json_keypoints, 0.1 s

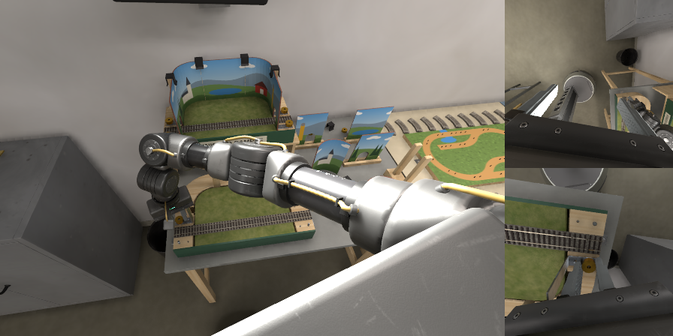R 519 47 80, 0 1 -100, -10 100 1, 25. L 330 401 498, 0 -1 -100, 82 -57 0, 110. Base. Head -23 52. Camera 119 -29 766, 57 -24 -79, -39 -92 0
{"right": {"points": [518.9, 46.2, 200.0, 520.8, 24.8, 79.8, 516.4, 69.1, 80.1]}, "left": {"points": [330.0, 401.5, 617.9, 383.3, 363.6, 498.2, 276.8, 438.1, 497.7]}, "base": [0.0, 0.0, 0.000], "head": [-0.403, 0.907]}

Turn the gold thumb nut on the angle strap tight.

{"right": {"points": [518.8, 46.6, 199.3, 514.8, 38.1, 79.2, 522.2, 56.8, 79.3]}, "left": {"points": [329.9, 401.4, 618.0, 383.3, 363.6, 498.2, 276.8, 438.0, 497.7]}, "base": [0.1, 0.0, 0.000], "head": [-0.401, 0.907]}
